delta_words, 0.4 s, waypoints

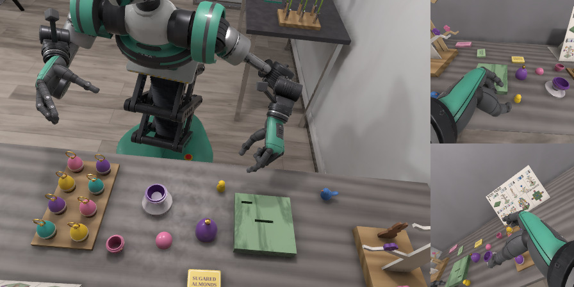R -297 500 516, 78 33 -53, -56 -2 -83, 96, tips 15 -12 123, 21 106 124, 4 106 125, -13 107 122, -28 104 102. L 144 631 462, -59 79 -18, -29 1 96, 28, tips 15 -17 124, 15 -76 125, 6 -44 74, -10 -40 66, -21 -39 59. Camera 750, 7 77 63, 100 -9 0

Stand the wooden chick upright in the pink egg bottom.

R right 0 L left 21 down 33 near 16 tipaway 2 cw 1 tipright 4 open 1t500501500i500499500m500500500r500500500l500500500
